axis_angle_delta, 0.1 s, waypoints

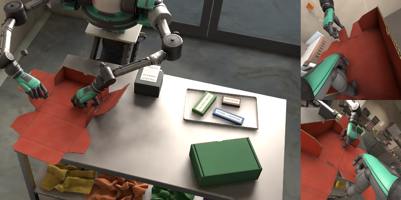R 619 -153 42, 4 18 -98, 20 96 19, 34, tips 16 13 109, 15 81 110, 6 44 75, -10 40 66, -21 39 59. L 574 51 2, 2 0 -100, -38 93 -1, 34, tips 16 -13 109, 15 -81 110, 6 -44 74, -10 -40 66, -22 -39 59. Base. Camera 1795 602 1474, -67 -14 -73, -25 97 5

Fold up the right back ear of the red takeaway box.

right position: 0.5 3.5 2.1; rotation: -0.96 0.27 0.00 1.4; thumb: 0.1 0.1 0.1; index: -0.1 0.0 0.0; middle: 0.0 0.0 0.0; ring: 0.0 0.0 0.1; little: 0.0 0.0 0.0
left position: -0.2 0.1 -1.3; rotation: -0.20 0.35 -0.91 1.1; gripper: 4.0; thumb: 0.2 0.4 0.3; index: 0.0 -0.4 0.2; middle: 0.0 0.0 0.0; ring: 0.0 0.0 0.0; little: 0.0 0.0 0.0
base: 0.0 0.0 0.0
